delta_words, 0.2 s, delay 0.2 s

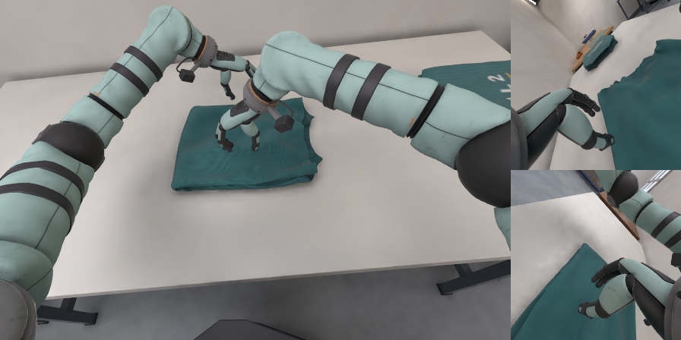R -59 387 337, 5 100 -1, -99 5 12, 40, tips 13 13 105, 17 65 105, 4 65 106. L -59 381 511, 13 99 3, -96 14 -23, 45, tips 13 -11 104, 17 -68 106, 3 -68 105. Base. Head 18 42. Camera 1269, -6 81 58, 100 8 0

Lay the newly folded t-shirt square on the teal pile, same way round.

R left 6 near 1 tipaway 0 open 1t500501500i500500500m500500500 L left 6 near 1 tipaway 0t500500500i500500500m500500500 B478571500
